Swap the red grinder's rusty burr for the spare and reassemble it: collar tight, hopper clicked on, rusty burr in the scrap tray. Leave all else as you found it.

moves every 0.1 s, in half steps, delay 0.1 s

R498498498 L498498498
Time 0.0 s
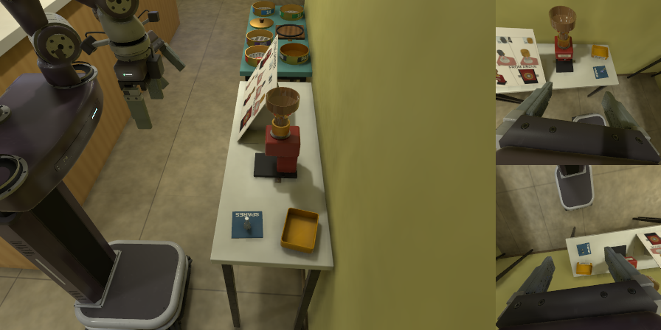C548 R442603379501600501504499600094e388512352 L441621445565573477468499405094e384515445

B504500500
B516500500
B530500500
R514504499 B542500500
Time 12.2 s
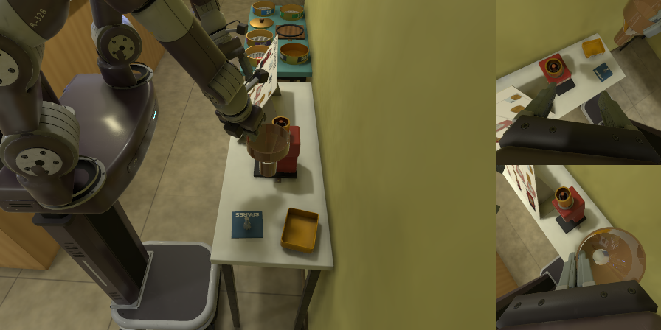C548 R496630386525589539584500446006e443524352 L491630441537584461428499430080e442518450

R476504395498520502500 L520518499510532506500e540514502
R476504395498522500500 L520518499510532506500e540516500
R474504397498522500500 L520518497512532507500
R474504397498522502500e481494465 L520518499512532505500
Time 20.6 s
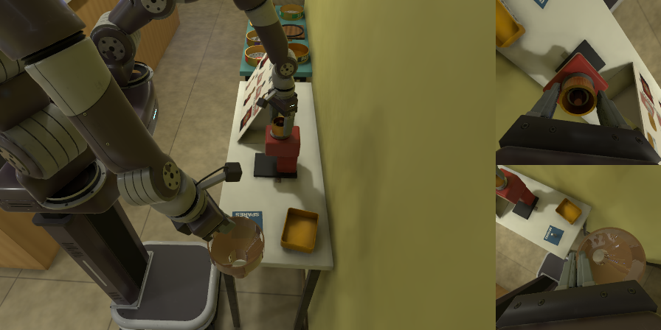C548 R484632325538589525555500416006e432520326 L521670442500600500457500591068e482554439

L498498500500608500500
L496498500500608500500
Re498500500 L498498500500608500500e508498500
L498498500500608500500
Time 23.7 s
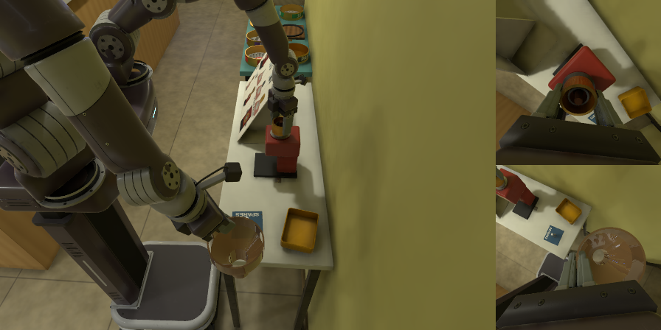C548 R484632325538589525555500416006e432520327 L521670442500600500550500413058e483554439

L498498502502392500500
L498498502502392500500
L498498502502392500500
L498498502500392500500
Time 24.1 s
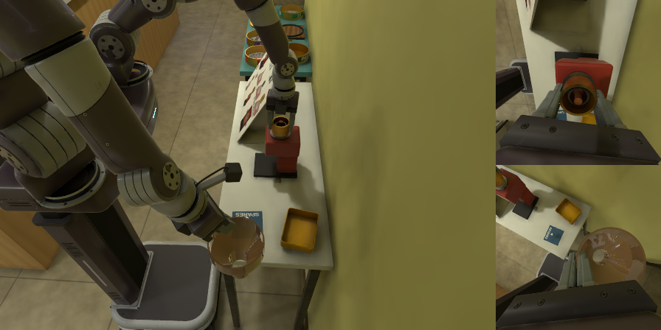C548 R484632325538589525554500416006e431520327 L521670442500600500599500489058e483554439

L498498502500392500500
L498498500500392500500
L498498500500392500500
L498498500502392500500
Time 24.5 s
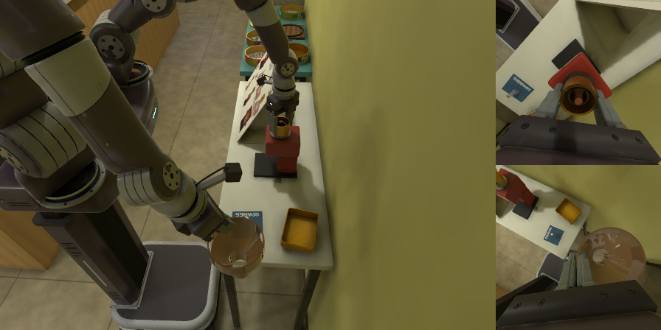C548 R484632325538589525554500416006e431520327 L521669442500600500581500558058e483554439

L496498500502392500500
L496498500502392500500
L496498500502392500500
L496498500502394500500
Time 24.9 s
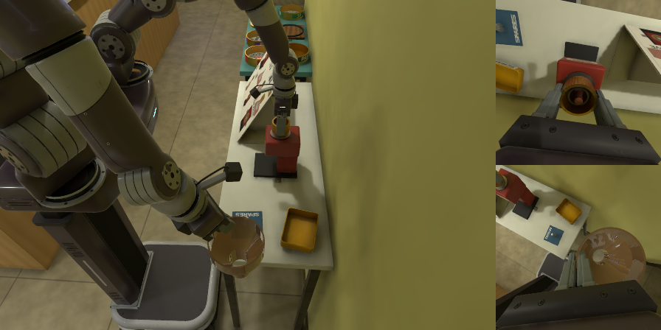C548 R484632325537589525555500416006e431520327 L521669442500600500500500600058e483554439

L496498500502394500500
L496498500502392500500
L496498500502392500500
L496498500502392500500
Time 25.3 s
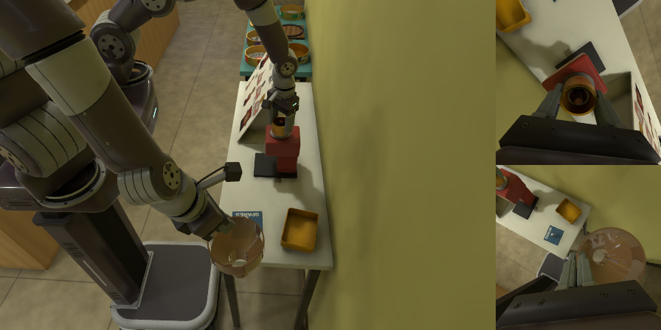C548 R484632325538589525555500416006e431520327 L521669442500600499434501575058e482554439

L498498500502392500500
L498498500502392502500
L498498500502394502500
L498498498500394500500
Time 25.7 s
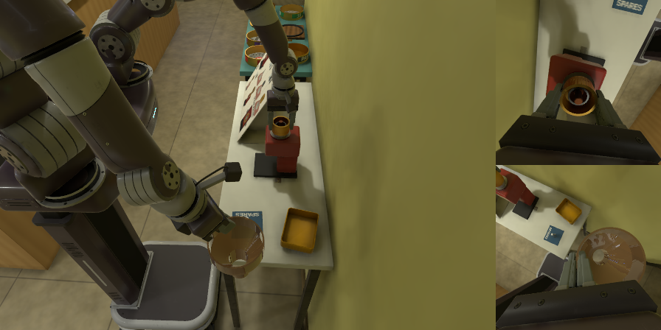C548 R484632325538589525555500416006e431520327 L521669442501600500400501501058e482554439

L498498498500392500500
L498498500500392500500
L498498500500392500500
L498498500500400500500
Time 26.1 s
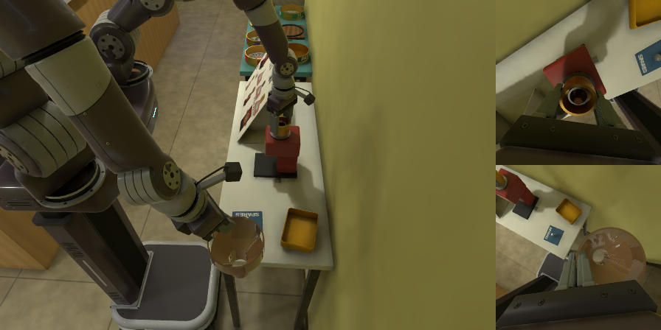C548 R484632325538589525555500416006e431520327 L521669442500600500432500427058e482554439

L498498500500438500500
hold
hold
hold
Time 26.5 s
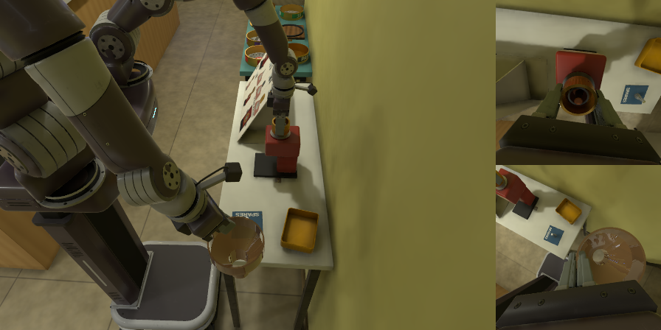C548 R484632325538589525555500416006e431520327 L521669442500600500484500401058e482554439

L498498500500500500510
hold
hold
L498498500
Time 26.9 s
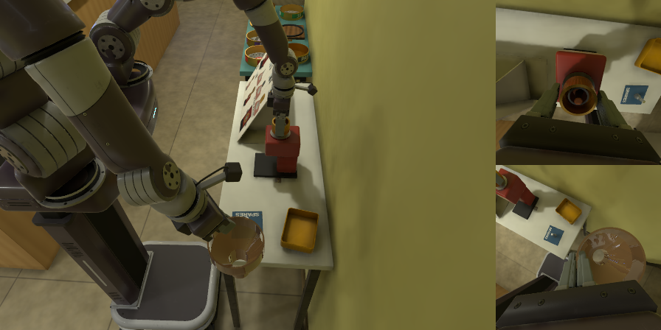C548 R484632325538589525555500416006e431520327 L521669442500600500484500401068e482554439

L498498500500526500500
L498498500500570500500
L498498500500598500500
L498498500500606500500
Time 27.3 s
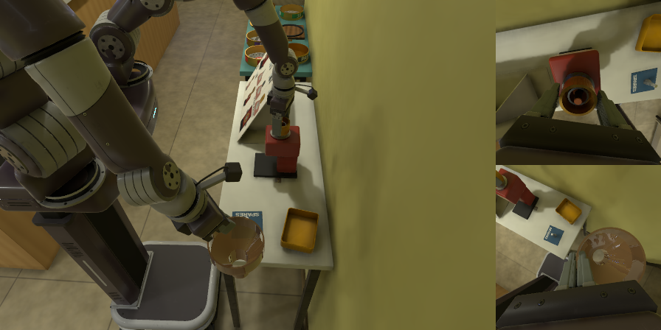C548 R484632325538589525555500416006e431520327 L521669442500600500450500413068e482554439

L498498500500608500500
L498498502500608500500
L498498502498608500500
L498498500498608502500
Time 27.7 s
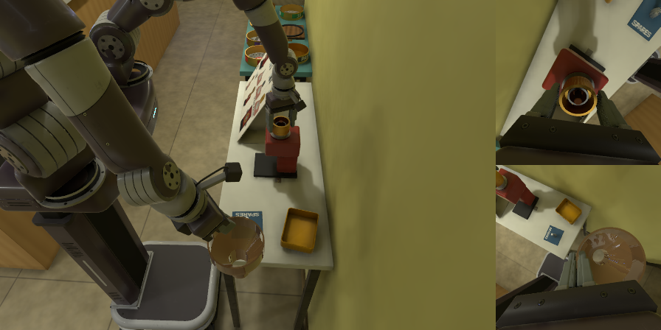C548 R484632325538589525555500416006e431520327 L521669442500600500402500478068e482554439

L498498500500608500500
L500498500500608500500
L498498500500608500500
L498498500500606500500
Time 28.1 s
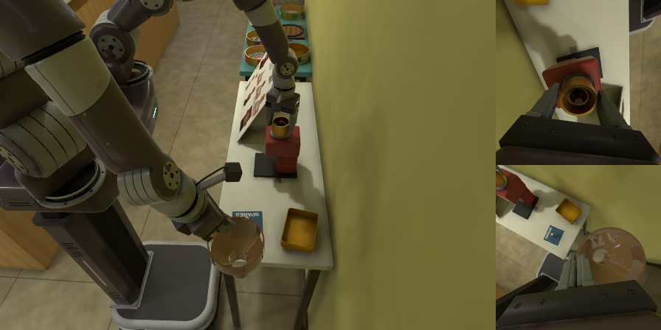C548 R484632325538589525555500416006e431520327 L521669442500600500413500549068e482554439

L498498500500606500500
L498498500498608502500
L498498502500608502500
L498498502500608500500
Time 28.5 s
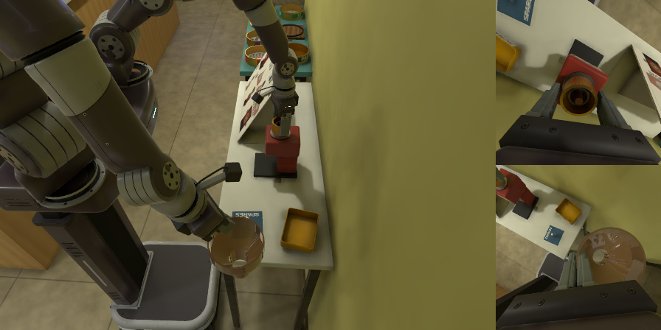C548 R484632325538589525555500416006e431520327 L521669442500600500488500599068e482554439

L498498500498608500500
L498498500500608500500
L498500500500606500500
L498500500500608500500
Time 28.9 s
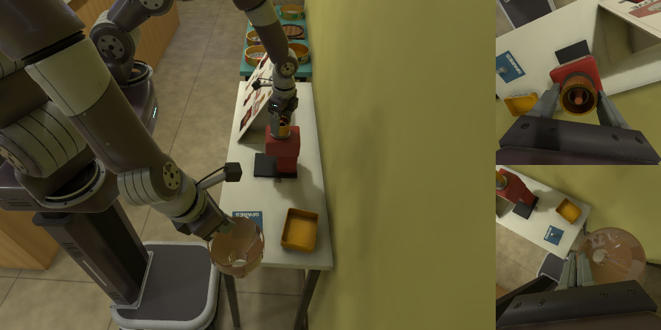C548 R484632325538589525555500416006e431520327 L521669442500600500565500576068e482554439

L498498502500608500500
L498498500500608500500
L498498500498608500500
L498498500498606500500
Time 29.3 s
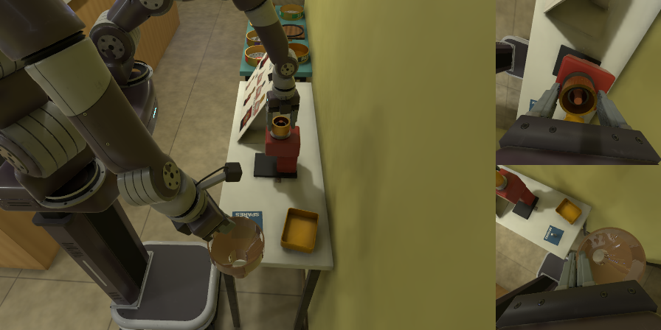C548 R484632325538589525555500416006e431520327 L521669442500600500600500502068e482554439

L498498502500606500500
L498498500500608500500
L498498500500608500500
L498498500500608500500
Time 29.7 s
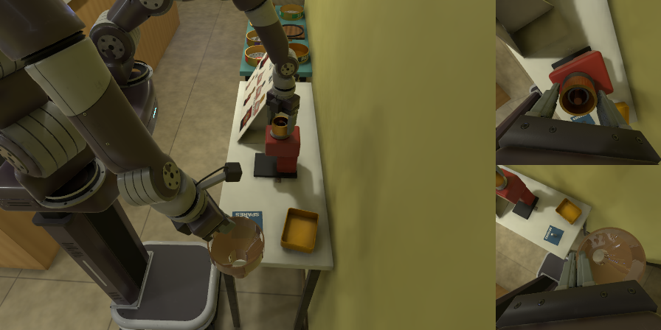C548 R484632325538589525555500416006e431520327 L521669442500600500569500428068e482554439

L498498500498582500500
L498498500498538500500
hold
hold
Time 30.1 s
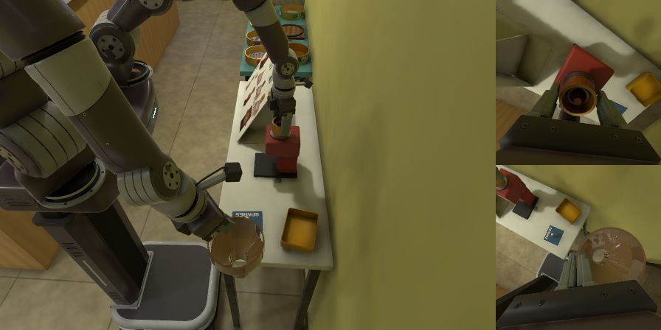C548 R484632325538589525555500416006e431520327 L521669442500600500527500404068e482554439

L498498502500500498460
L498498502500500498460
L498498500500500500460
L498498500500500500490
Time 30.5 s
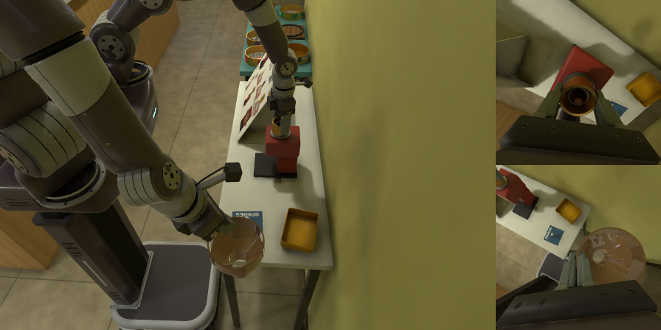C548 R484632325538589525555500416006e431520327 L521669442500600500527500404058e482554439

L498498500500500500490
L498498500500498500490
hold
L498498500500500500500
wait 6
L498498498
hold
hold
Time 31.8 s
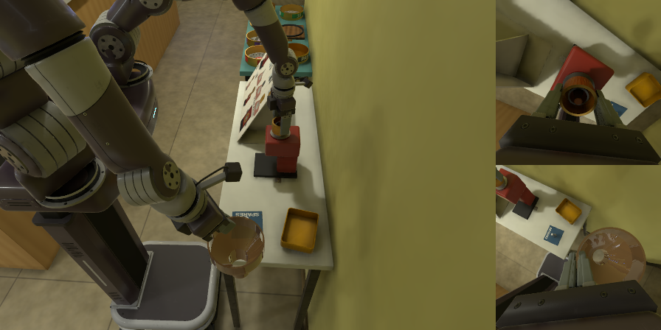C548 R484632325538589525555500416006e431520327 L521669442500600500528500404058e482554439

hold
L498498498500454500500
L498498498500408500500
L498498498500392500500
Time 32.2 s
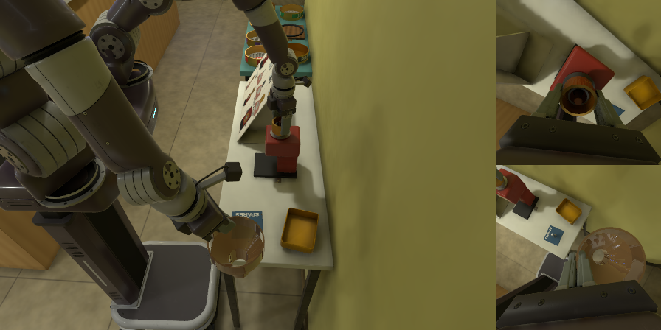C548 R484632325538589525555500416006e431520327 L521669442500600500541500409058e482554439

L498498498500392500500
L498498498500392500500
L498498498502392500500
L498498498502390500500
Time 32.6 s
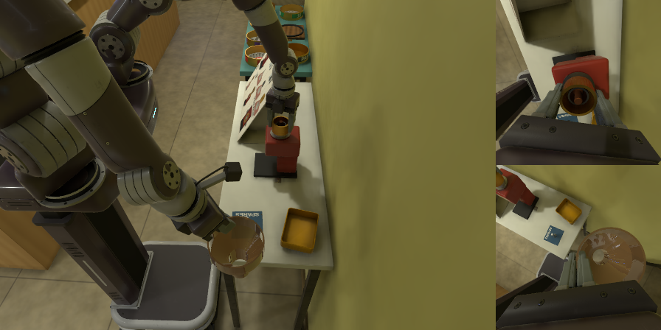C548 R484632325538589525555500416006e431520327 L521669442500600500595500468058e482554439

R498498500 L498498498500390500500
L498498498500392500500
L498498498500392500500
L498498498500390500500
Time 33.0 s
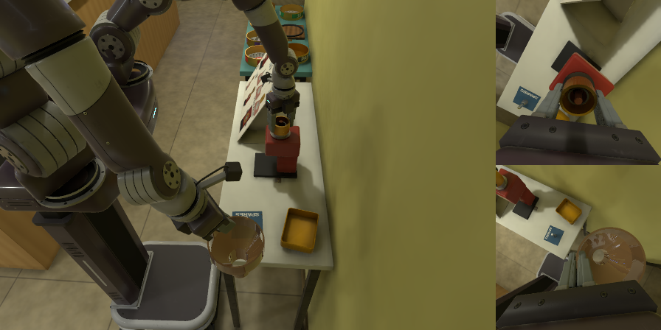C548 R484632325538589525555500416006e431520327 L521669442500600500592500540058e482554439

L498498498500390500500
L498498498500392500500
L498498498502392500500
L498498498502390500500
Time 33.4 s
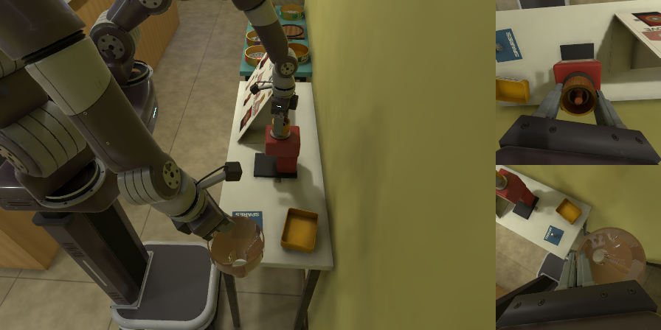C548 R484632325538589525555500416006e431520327 L521669442500600500532500595058e481554439

L498498498502390500500
L498498498502392500500
L498498498502392500500
L498498498502390500500
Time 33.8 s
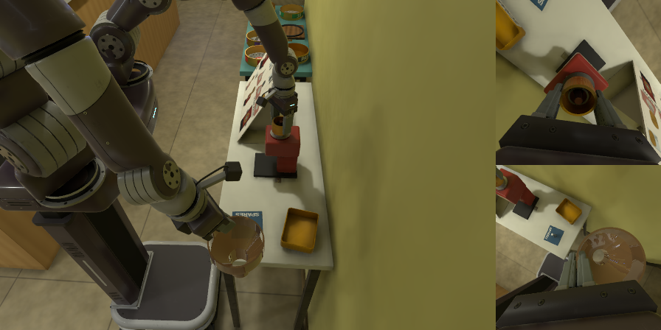C548 R484632325538589525555500416006e431520327 L521669442500600500443501582058e481554439

Re498500500 L498498498502390500500e508498498
L498498498502392500500
L498498498502392502500
L498498498500390502500
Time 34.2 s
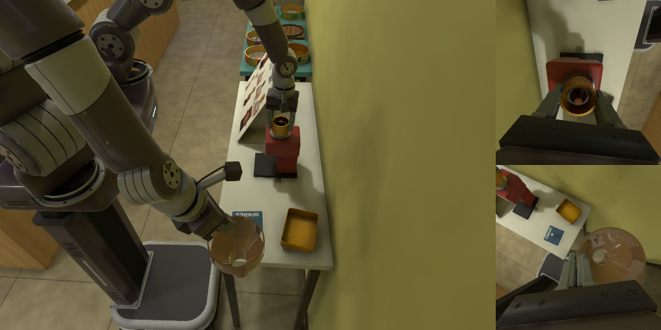C548 R484632325538589525555500416006e431520327 L521669442501600500401501513058e482554439

L498498498500390500500
L498498498500392500500
L498498498500392500500
L498498498500392500500
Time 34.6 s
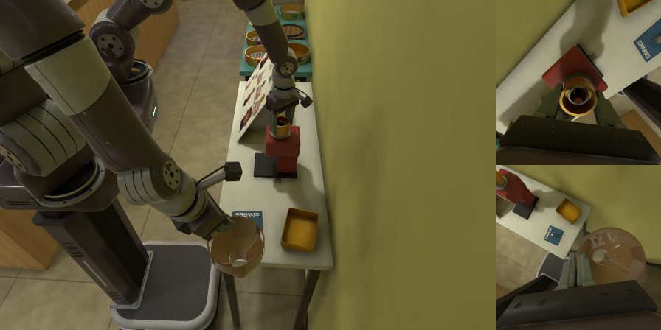C548 R484632325538589525555500416006e431521327 L521669442501600500424500435058e482554439

L498498498500398500500
L498498498500436500500
hold
hold
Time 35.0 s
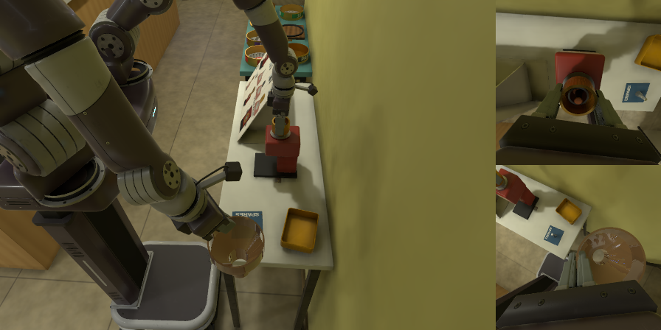C548 R484632325538589525555500416006e431521327 L521669442500600500480500402058e482554439

hold
L498498498500498500510
hold
hold
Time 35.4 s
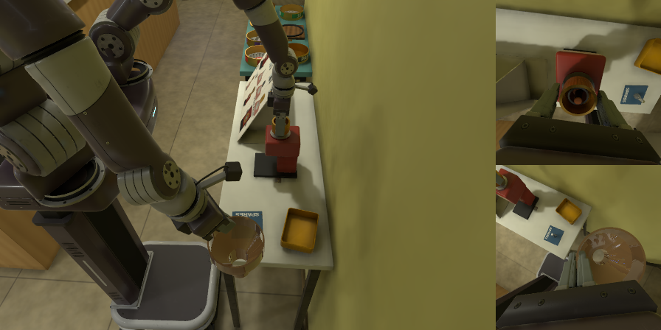C548 R484632325538589525555500416006e431521327 L521669442500600500484500401068e482554439

hold
L498498502500526500500
L498498502500570500500
L498498500500598500500
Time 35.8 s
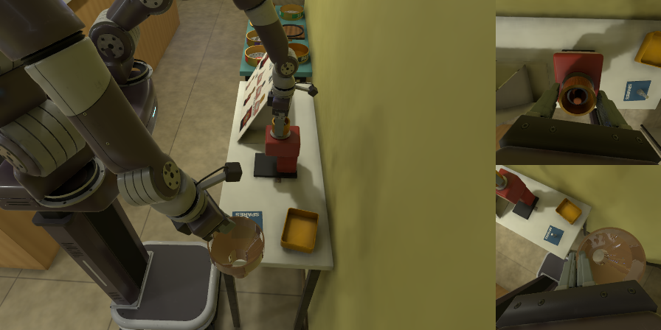C548 R484632325538589525555500416006e431521327 L521669441500600500468500405068e482554439

L498498500500606500500
L498498500500608500500
L498498500500608500500
L498498500498608502500
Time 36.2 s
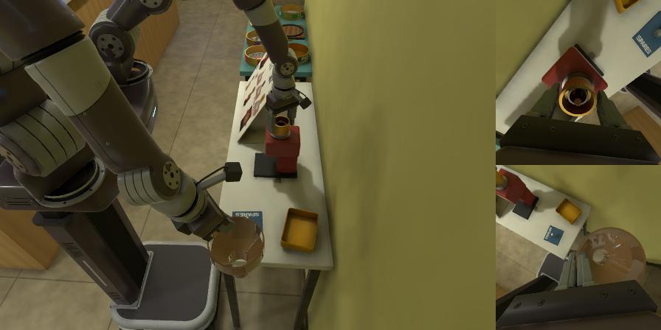C548 R484632325538589525555500416006e431521327 L521669441500600500409501458068e482554439

L498498502498608502500
L498498502500608500500
L498498500500608500500
L498498500498608500500
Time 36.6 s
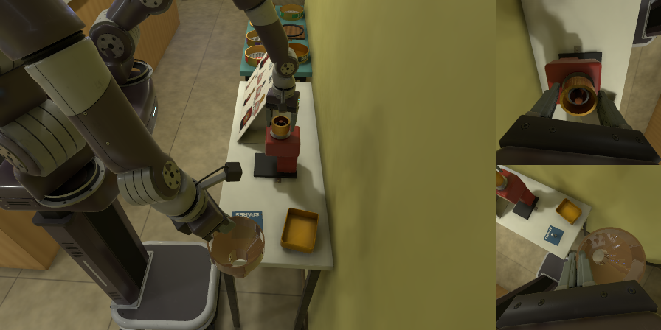C548 R484632325538589525555500416006e431521327 L521669442500600500404500530068e482554439

L498500500498608500500
L498500500500606500500
L498498500500606500500
L498498500500608500500
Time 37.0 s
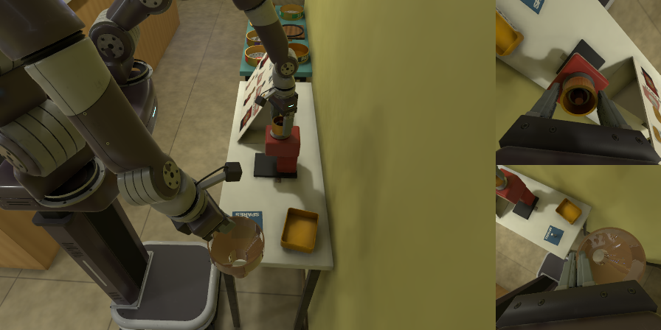C548 R484632325538589525555500416006e431521327 L521669441500600500458500591068e482554439

L498498502500608500500
L498498502500608500500
L498498500500608500500
L498498500500608500500
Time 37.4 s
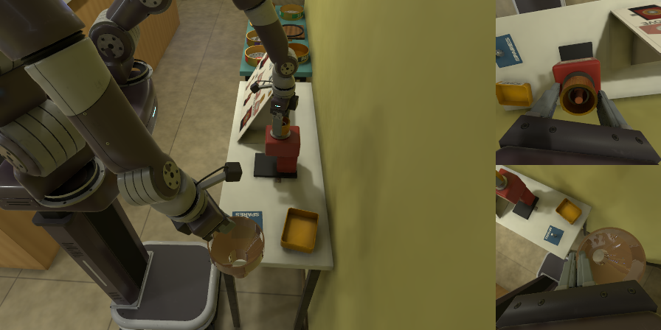C548 R484632325538589525555500416006e431521327 L521669442500600500548500588068e482554439

L498498500500608500500
L498498500500608500500
L498498500500608500500
L498498500500606500500
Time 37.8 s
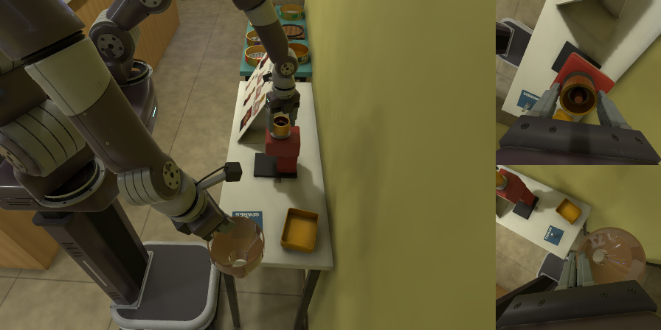C548 R484632325538589525555500416006e431521327 L521669441500600500597500523068e482554439

L498498500500606500500
L498498502500608500500
L498498502500608500500
L498498500500608500500
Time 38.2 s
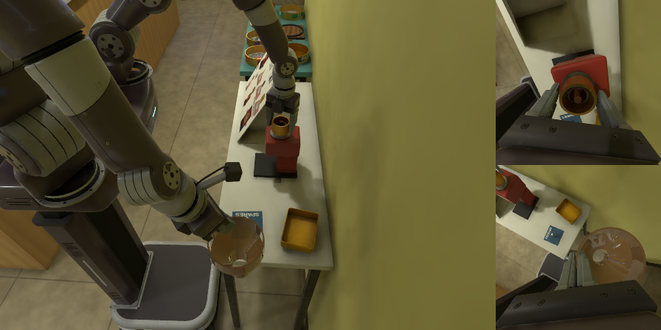C548 R484632325538589525555500416006e431521327 L521669442500600500583500444068e482554439

L498498500498608500500
L498498500498582500500
L498500500500538500500
hold
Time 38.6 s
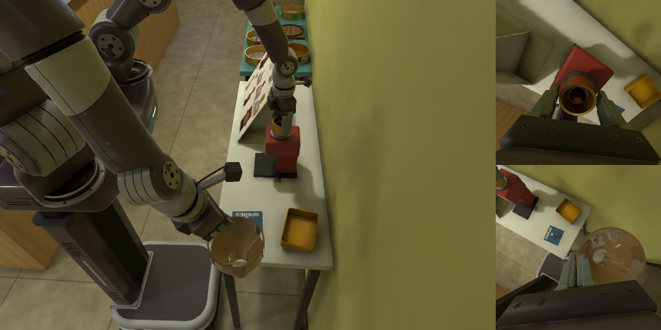C548 R484632325538589525555500416006e431521327 L521669441500600500529500404068e482554439

L498498500500500500500
L498498502500500500460
L498498502500500500460
L498498500500498500460
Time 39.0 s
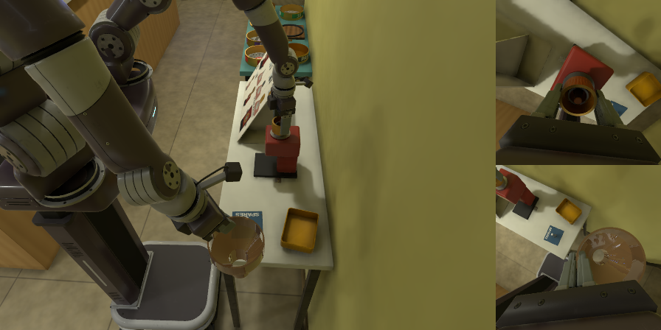C548 R484632325538589525555500416006e431521327 L521669442500600500527500404058e482554439

L498498498500498500490
L498498498500500500490
L498498498500500500490
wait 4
L498498498500456500500
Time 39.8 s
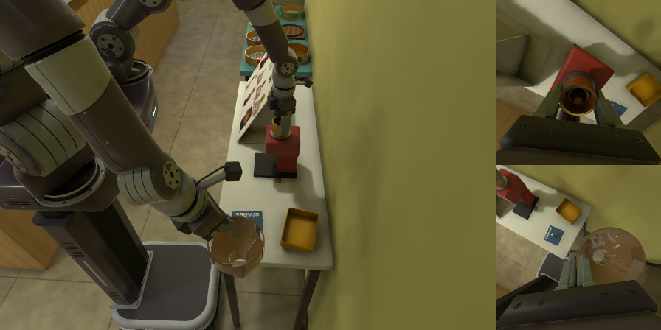C548 R484632325538589525555500416006e431521327 L521669442500600500528500404059e482554439

L498498498500412500500
L498498498500400500500
L498498498502398500500
L498498498502396500500
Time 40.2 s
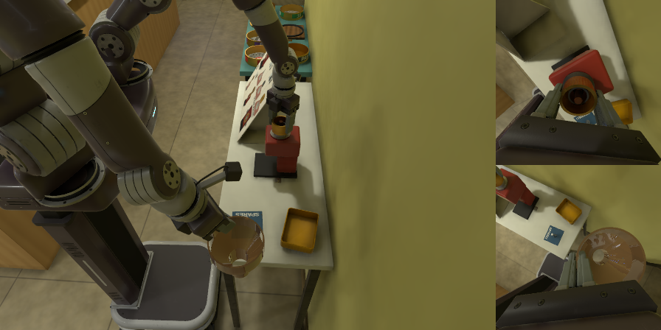C548 R484632325538589525555500416006e431521327 L521669442500600500578500438058e482554439

L498498498502396500500
L498498498502396500500
L498498498502396500500
L498498498500398500500
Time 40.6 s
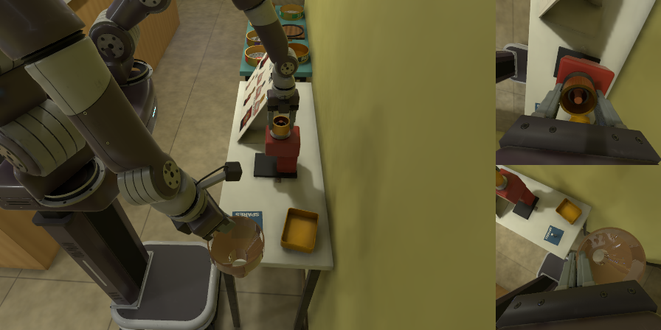C548 R484632325538589525555500416006e431521327 L521669442500600500599500512059e481554439

L498498498500398500500
L498498498500396500500
L498498498500396500500
L498498498502398500500
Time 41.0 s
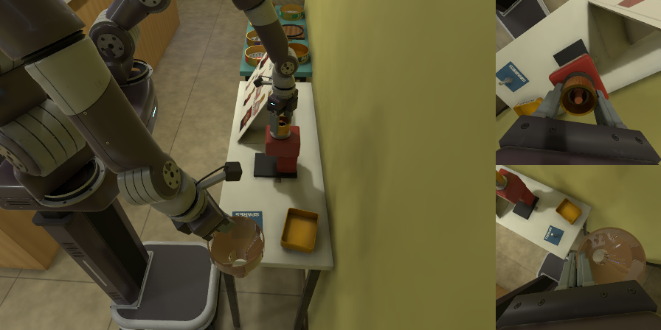C548 R484632325538589525555500416006e431521327 L521669442500600500561500579058e481554439

L498498498502398500500
L498498498502398500500
L498498498502396500500
L498498498502396500500
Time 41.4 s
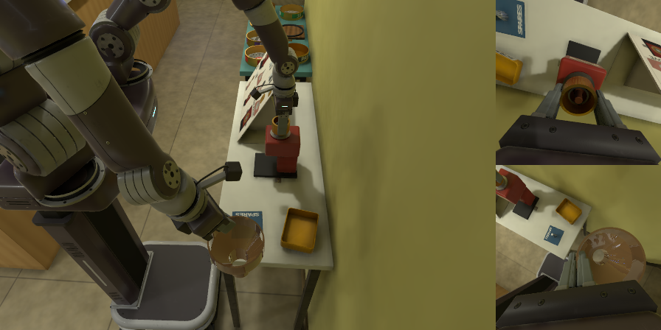C548 R484632325538589525555500416006e431521327 L521669442500600500498500600058e481554439

L498498498502398500500
L498498498502398500500
L498498498502396500500
L498498498502396500500
